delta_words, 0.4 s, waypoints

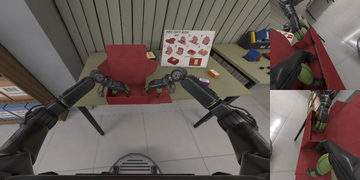R 118 515 407, -1 100 0, -94 -1 35, 70, tips 15 4 125, 21 88 126, 4 90 125, -12 90 122, -28 92 108. L -96 534 416, -1 99 12, -99 1 -13, 69, tips 15 -5 125, 21 -89 126, 4 -89 125, -12 -89 122, -28 -91 108. Base. Head 0 49. Camera 1332, 0 75 66, 100 0 0

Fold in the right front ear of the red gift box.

R left 46 near 25 ccw 11 open 1t500500500i500500500m500500500r500500500l500501500 L left 3 down 11 near 2 tipaway 0 open 4t504502500i499499500m500500501r500500500l500500500 B500500500 E501500
